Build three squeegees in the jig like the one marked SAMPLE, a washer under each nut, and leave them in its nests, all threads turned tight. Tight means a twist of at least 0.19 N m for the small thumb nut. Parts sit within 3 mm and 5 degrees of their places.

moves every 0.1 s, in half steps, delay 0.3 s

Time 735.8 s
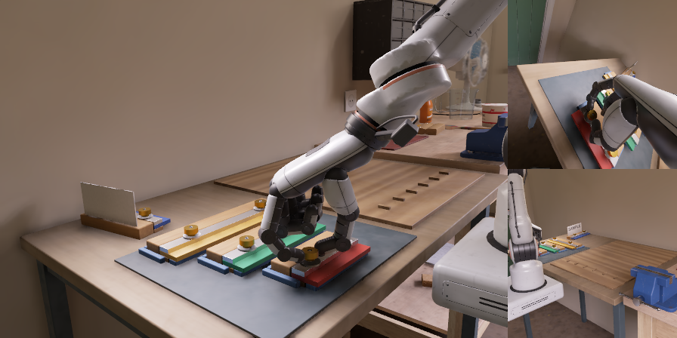C513 R516572396501600501403500523001t511550655i539580656m509563598r486558588l469558579e632452427

Rt510504497i494496497
Rt511505497i494496497
Rt510506497i494495497
Rt508507497i495495497
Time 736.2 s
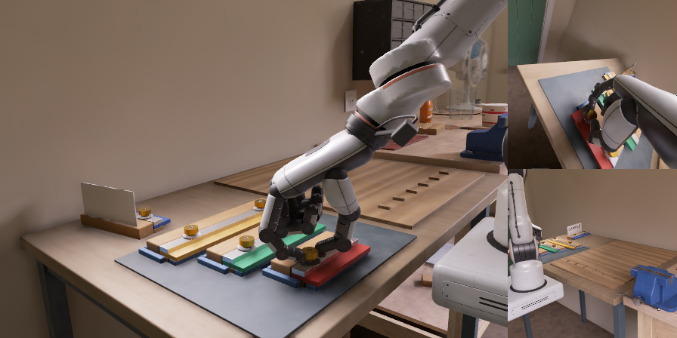C513 R516572396501600501403500523005t515547655i533583657m509563598r486558588l469558579e632452427

Rt506507497
Rt502498500i498502500
Rt501496500i500505500
Rt500495500i501506500
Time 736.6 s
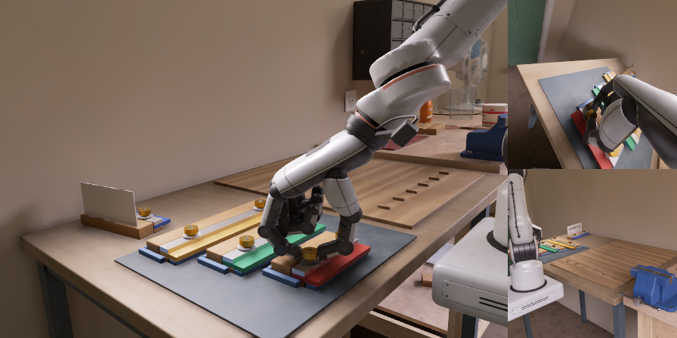C513 R516572396501600501403500523008t524545655i526585656m509563598r486558588l469558579e632452427

Rt496497500i505503500
Rt490501500i510499500
Rt486505500i513495500
Rt488506500i511494500
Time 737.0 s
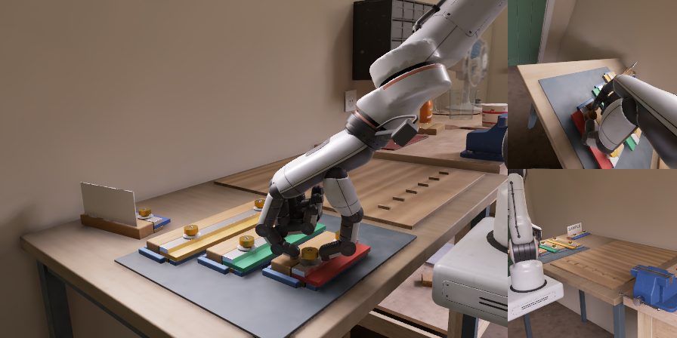C513 R516572396501600501403500523015t524540655i527590656m509563598r486558588l469558579e632452427

Rt495507499i504494499
Rt502508499i498493499
Rt506509498i494491497
Rt507506499
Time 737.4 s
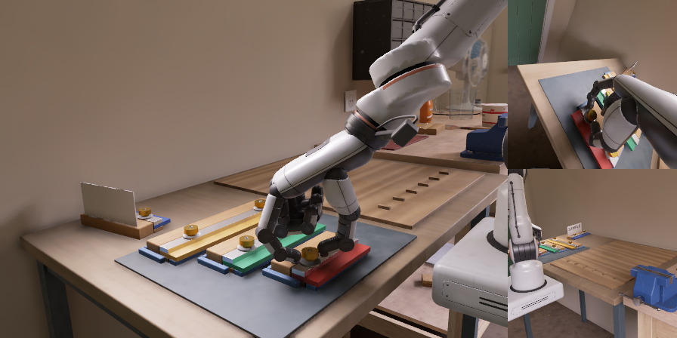C513 R516572396501600501403500523006t509546655i541584656m509563598r486558588l469558579e632452427

Ri496495498
Rt507504498i496496498
Rt507504498i495496498
Rt508504497i494496497
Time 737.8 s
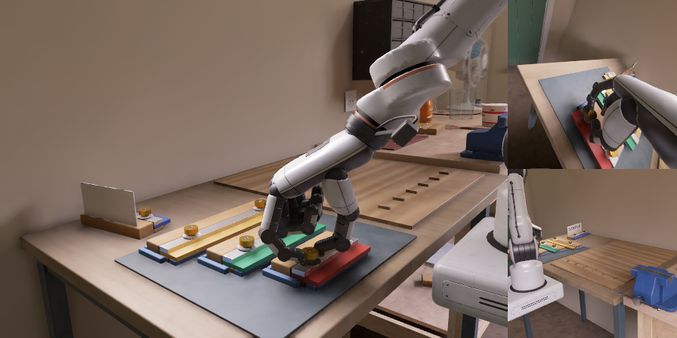C513 R516572396501600501403500523001t512550655i538581656m509563598r486558588l469558579e632452427

Rt509504497i494496497
Rt509505497i494496497
Rt509506497
Ri497495497
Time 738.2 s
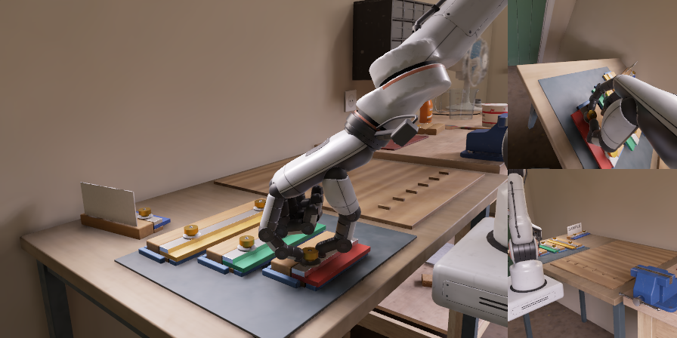C513 R516572396501600501403500523005t517547655i531583657m509563598r486558588l469558579e632452427

Rt504499500i498502500
Rt502496500i499505500
Rt501495500i500506500
Rt498497500i503504500
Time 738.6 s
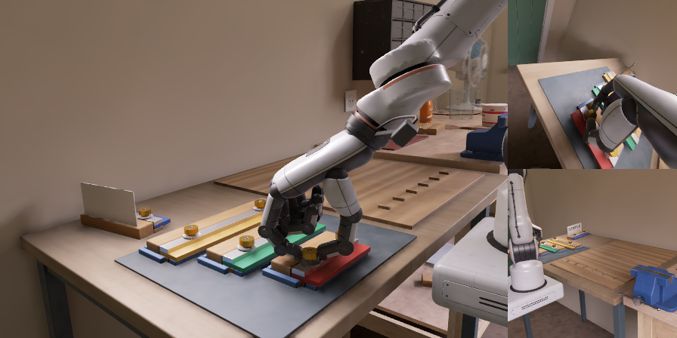C513 R516572396501600500403500523008t524545655i526585656m509563598r486558588l469558579e632452427

Rt492499500i508500500
Rt487503500i512497500
Rt486506500i512494500
Rt492507500i507494500
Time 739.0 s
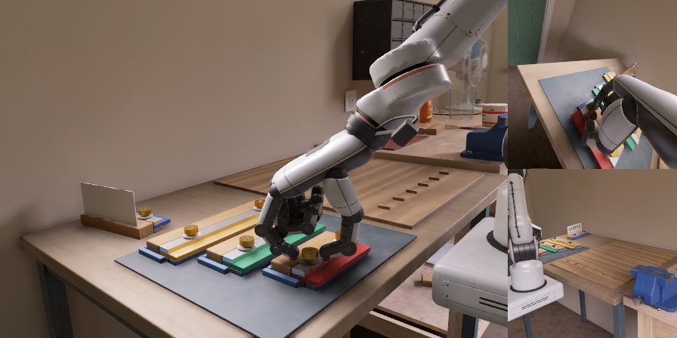C513 R516572396501600501403500523015t522540655i529590657m509563598r486558588l469558579e632452427

Rt499508499i500493499
Rt505509498i495492498
Rt506509498i494492497
Rt506505499i496495498
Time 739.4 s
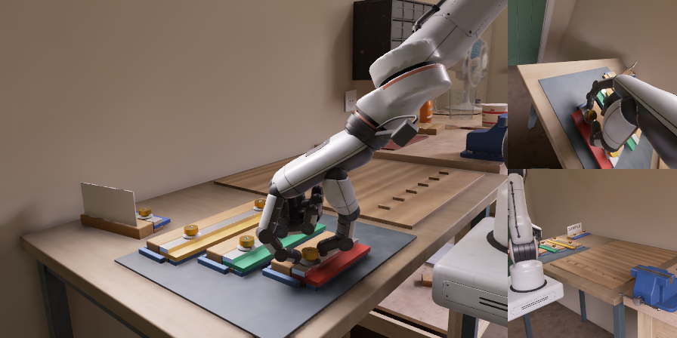C513 R516572396501600501403500523004t509548655i540583656m509563598r486558588l469558579e632452427

Rt507504499
Rt508503498i496496498
Rt508503497i495496497
Rt509504497i494497497
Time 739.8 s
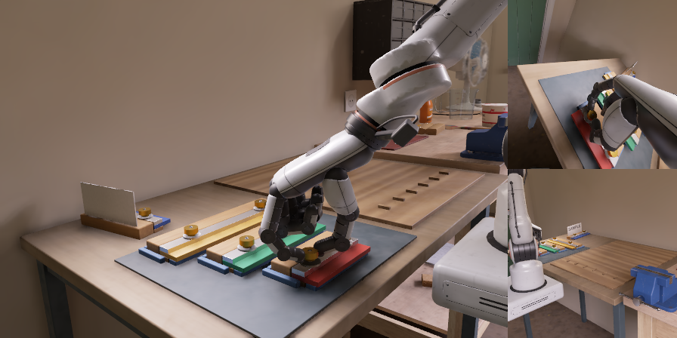C513 R516572396501600501403500523000t512550655i537581656m509563598r486558588l469558579e632452427

Rt509505497i494496497
Rt509505497i495496497
Rt508506498i496495498
Rt507507498
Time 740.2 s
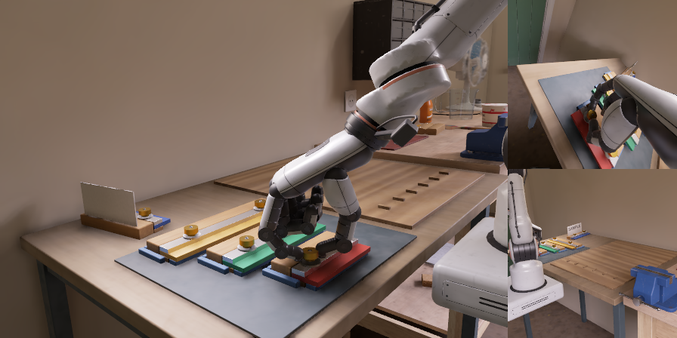C513 R516572396501600501403501523006t518546655i530584656m509563598r486558588l469558579e632452427

Rt503498500i499503500
Rt502495500i500506500
Rt500495499i501506500
Rt494498499i505503500
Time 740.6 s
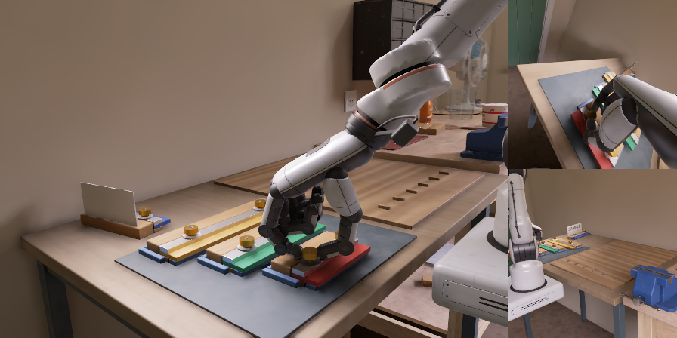C513 R516572396501600500403500523008t524545655i525585657m509563598r486558588l469558579e632452427

Rt489502500i511498500
Rt486505500i513495500
Rt490506500i510494500
Rt497507499i503494499
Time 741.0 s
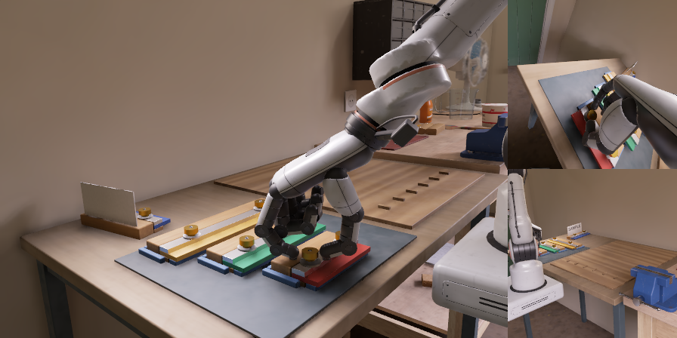C513 R516572396501600501403500523014t518541655i532590657m509563598r486558588l469558579e632452427

Rt503508499i497492498
Rt506509499i495491498
Rt506506499i496494498
Rt506505499i496496498
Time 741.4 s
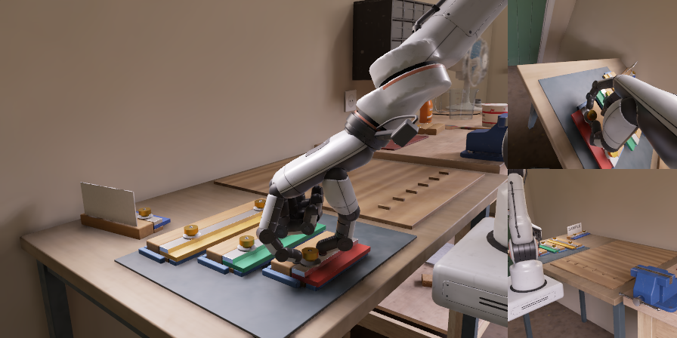C513 R516572396501600501403500523002t510549654i539582656m509563598r486558588l469558579e632452427

Rt507504498
Rt508504498i495497497
Rt509504498i495497498
Rt510504497i494497497
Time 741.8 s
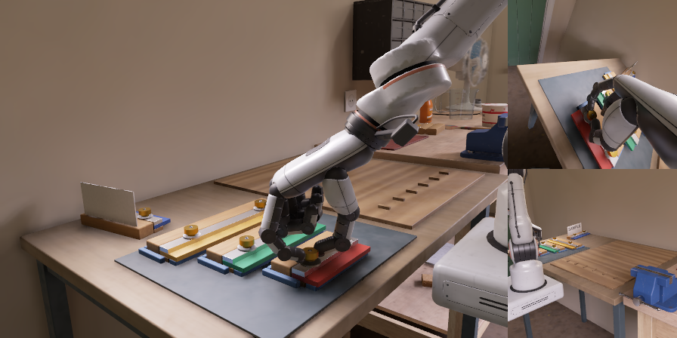C513 R516572396501600501403500523001t513549655i537581656m509563598r486558588l469558579e632452427

Rt509505497i494496497
Rt509506497i495495497
Ri496495498
Rt504499500i498502501
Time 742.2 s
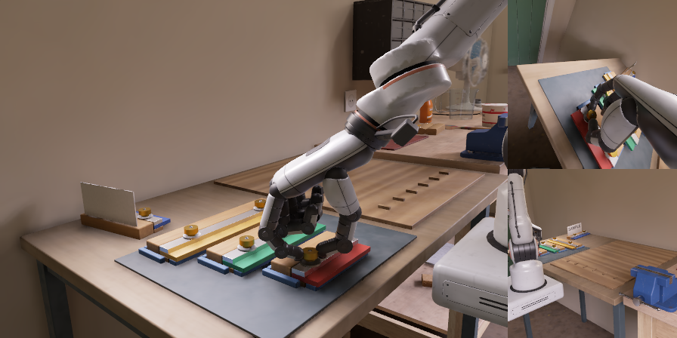C513 R516572396501600500403500523006t520546655i530584656m509563598r486558588l469558579e632452427

Rt502496500i499505500
Rt501495500i500506500
Rt497497500i504504500
Rt491500500i509500500
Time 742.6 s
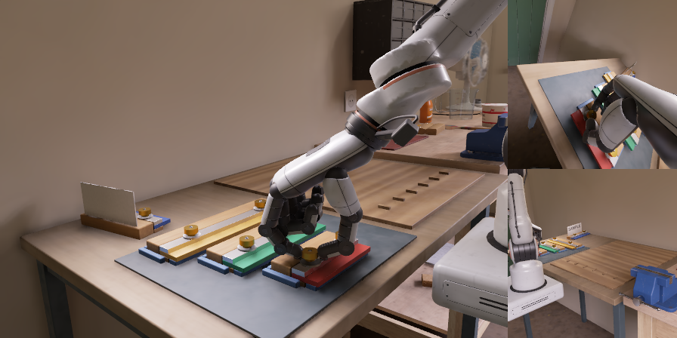C513 R516572396501600500403500523010t524543655i525586657m509563598r486558588l469558579e632452427

Rt486504500i513496500
Rt487506500i512494500
Rt494507500i506494500
Rt501508499i499493499
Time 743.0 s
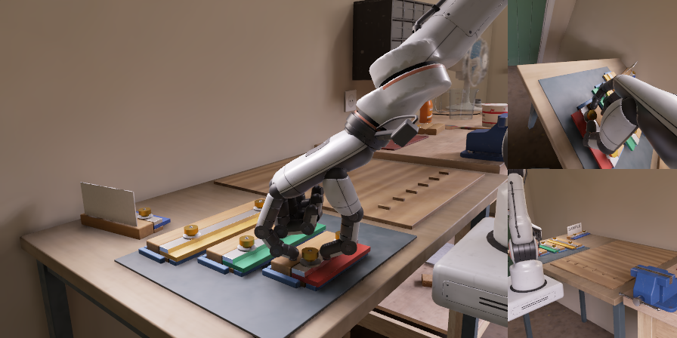C513 R516572396501600501403500523013t516542655i535589657m509563598r486558588l469558579e632452427

Rt506509498i495491497
Rt507507498i495493497
hold
Rt506504498i496496498
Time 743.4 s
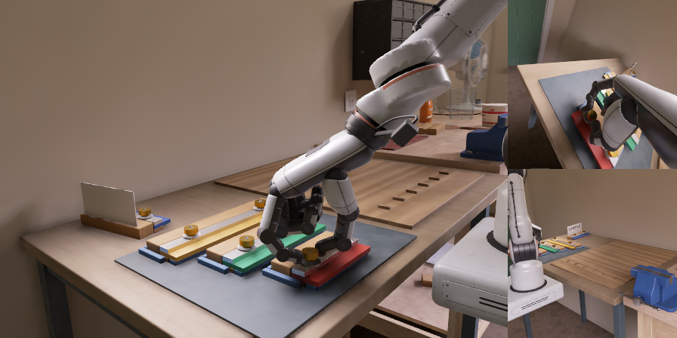C513 R516572396501600501403501523000t511550655i539580656m509563598r486558588l469558579e632452427

Rt507504498i495497498
Rt508503498i494497498
Rt509504498i494497498
Rt510505497i495496497
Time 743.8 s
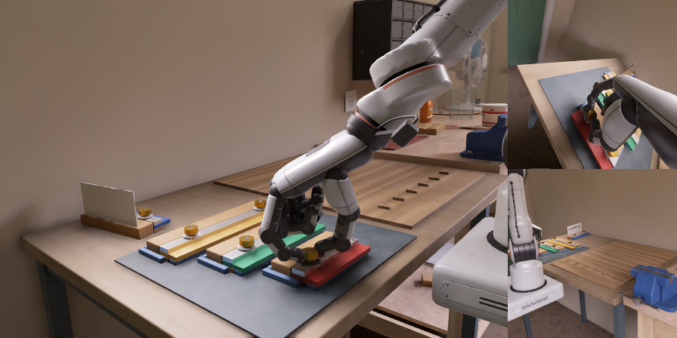C513 R516572396501600501403500523002t513549655i536581656m509563598r486558588l469558579e632452427

Rt509506497i495496497
Rt508507497i496495497
Rt504499500i497502500
Rt503497499i499504500
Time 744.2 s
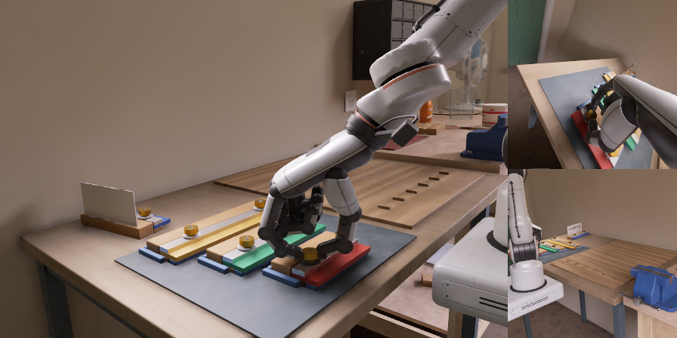C513 R516572396501600501403500523007t521545655i528584656m509563598r486558588l469558579e632452427

Rt502496499i500506500
Rt499497499i502504500
Rt493499500i507501500
Rt488502500i512497500
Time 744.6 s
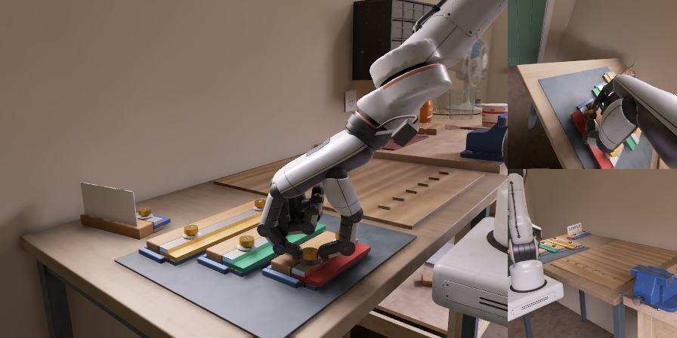C513 R516572396500600500403500523012t525542655i525588656m509563598r486558588l469558579e632452427

Rt486505500i512495500
Rt491506500i508494500
Rt498507500i502493499
Rt504509499i496492498
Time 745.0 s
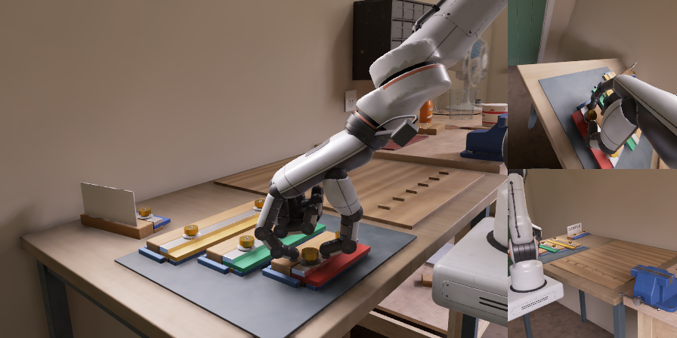C513 R516572396501600501403500523011t513543655i538587656m509563598r486558588l469558579e632452427

Rt506510498i494492497
Rt506506499i496495498
Rt506504498i497496498
Rt507504498i496496498
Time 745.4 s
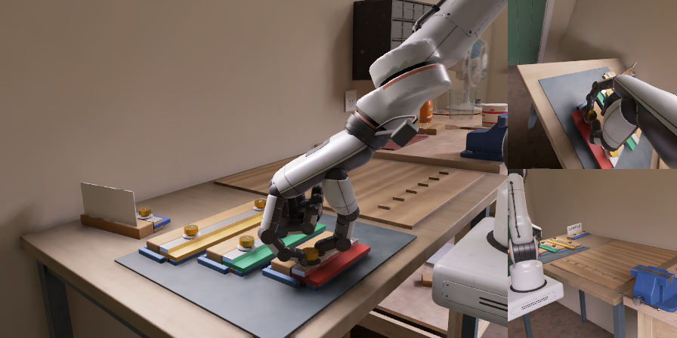C513 R516572396501600501403500523000t511550655i538580656m509563598r486558588l469558579e632452427

Rt508503498i495497498
Rt509504498i494497498
Rt510504497i495497497
Rt510505497i495496497
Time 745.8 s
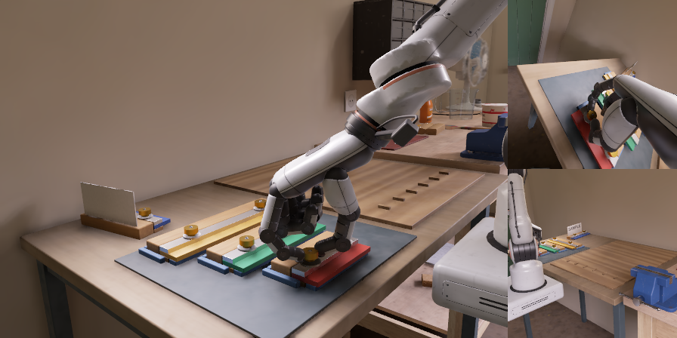C513 R516572396501600501403500523003t514548655i535582656m509563598r486558588l469558579e632452427

Rt509506497i496495497
Rt507507497i497495498
Rt503499500i498503501
Rt502496500i499506501
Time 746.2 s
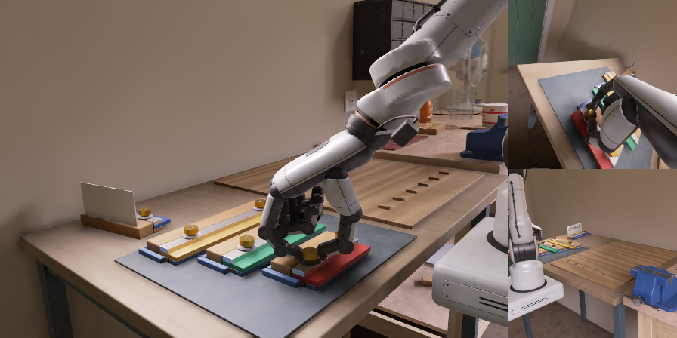C513 R516572396501600501403500523008t522545655i527584656m509563598r486558588l469558579e632452427

Rt501496500i501506500
Rt496498500i505503500
Rt490501500i510499500
Rt486504500i513495500
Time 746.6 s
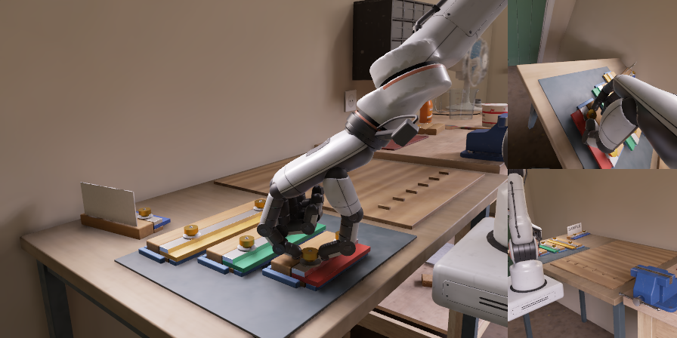C513 R516572396500600500403500523014t525541655i525590657m509563598r486558588l469558579e632452427

Rt488506500i511494500
Rt495507499i504494499
Rt502508499i498493498
Rt506509498i495491497
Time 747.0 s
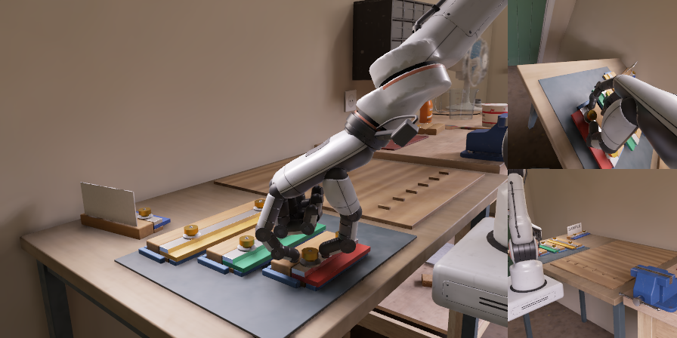C513 R516572396501600501403500523009t510544655i540586657m509563598r486558588l469558579e632452427

Rt507506499i496493498
Ri496495499
Rt507504498i496496498
Rt508504498i495497498
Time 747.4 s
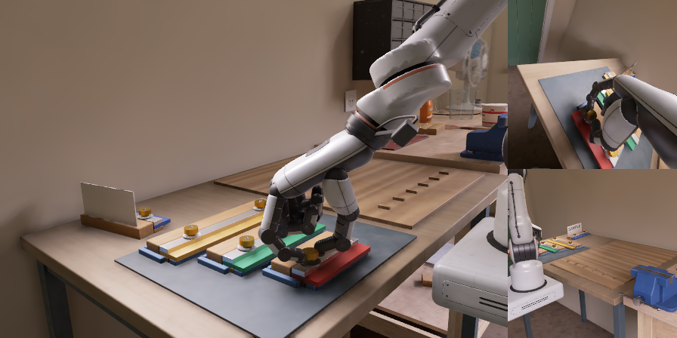C513 R516572396501600501403500523000t511550655i538580656m509563598r486558588l469558579e632452427

Rt509504498i494497497
Rt510504497i494497497
Rt510505497i494496497
Rt509506497i495495497
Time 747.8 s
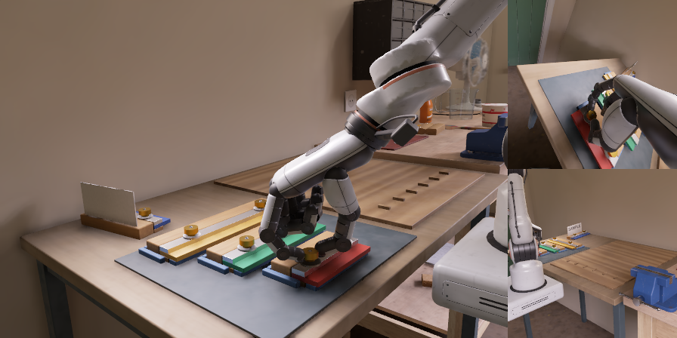C513 R516572396501600500403500523004t515548655i534582657m509563598r486558588l469558579e632452427

Rt508507497
Rt504500500i498502500
Rt503497500i499504501
Rt502496499i500506500
